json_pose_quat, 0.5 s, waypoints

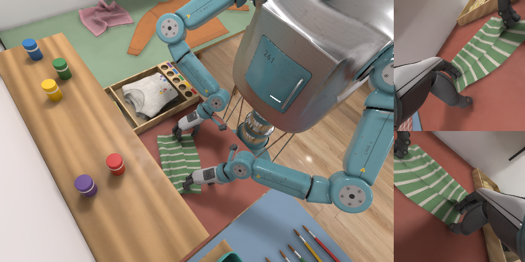R 371 -107 15, -1 0 -100, 91 -42 -1, 37, tips 15 21 124, 21 73 125, 4 73 125. L 453 85 15, 1 -1 -100, -86 51 -1, 64, tips 15 -9 124, 21 -87 125, 4 -90 124. Base. Camera 715 248 866, -39 -35 -85, -79 61 11
{"right": {"position": [0.371, -0.107, 0.015], "rotation": [0.002, -0.844, -0.537, 0.002], "gripper": 0.037, "thumb": [0.015, 0.021, 0.124], "index": [0.021, 0.073, 0.125], "middle": [0.004, 0.073, 0.125]}, "left": {"position": [0.453, 0.085, 0.015], "rotation": [0.004, -0.497, 0.867, -0.006], "gripper": 0.064, "thumb": [0.015, -0.009, 0.124], "index": [0.021, -0.087, 0.125], "middle": [0.004, -0.090, 0.124]}, "base": [0.000, 0.000, 0.000]}

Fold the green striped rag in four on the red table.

{"right": {"position": [0.371, -0.107, 0.014], "rotation": [0.003, -0.844, -0.537, 0.003], "thumb": [0.015, 0.022, 0.124], "middle": [0.004, 0.073, 0.126]}, "left": {"position": [0.455, 0.084, 0.010], "rotation": [0.002, -0.501, 0.865, -0.002], "gripper": 0.059, "index": [0.021, -0.081, 0.125], "middle": [0.004, -0.085, 0.126]}}
